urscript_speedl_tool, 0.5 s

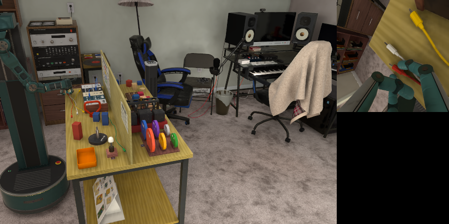R -850 952 2236, -23 82 53, 31 58 -75, 34, tips 0 29 106, 18 11 152, -21 12 154. Base. Camera 1792, 1 45 89, 100 -3 0

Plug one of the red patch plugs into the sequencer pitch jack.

speedl(in_tool([-0.001, 0.002, 0.000, 0.00, 0.00, 0.00]), a=5)
rq_move(223)
set_thumb([0.000, 0.000, 0.000])
set_index([0.003, 0.003, -0.001])
set_middle([0.000, 0.000, 0.000])
set_base([0.000, 0.000, 0.000])
